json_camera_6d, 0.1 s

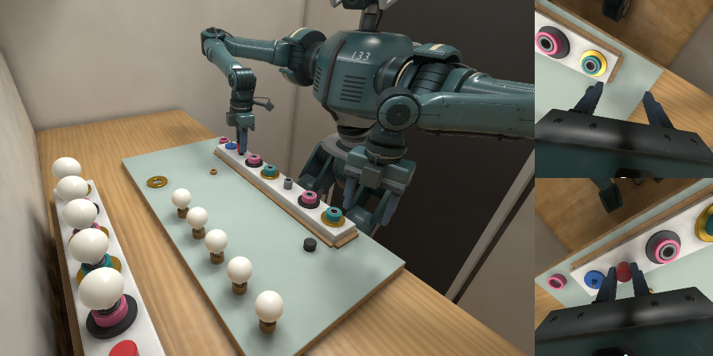R -83 -101 898, -5 85 52, 37 50 -78, 25. L 199 64 564, -5 85 52, 79 35 -50, 70. Base. Camera 1287, 5 -85 -52
{"right": {"position": [-0.083, -0.101, 0.898], "rotation": [0.926, -0.154, 0.345, 0.374, 0.499, -0.782], "gripper": 0.025}, "left": {"position": [0.199, 0.064, 0.564], "rotation": [0.612, -0.384, 0.691, 0.789, 0.352, -0.503], "gripper": 0.070}, "base": [0.000, 0.000, 0.000]}

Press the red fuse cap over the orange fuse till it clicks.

{"right": {"position": [-0.083, -0.101, 0.899], "rotation": [0.926, -0.154, 0.345, 0.374, 0.499, -0.782], "gripper": 0.040}, "left": {"position": [0.199, 0.065, 0.564], "rotation": [0.612, -0.385, 0.691, 0.789, 0.352, -0.503], "gripper": 0.070}, "base": [0.000, 0.000, 0.000]}
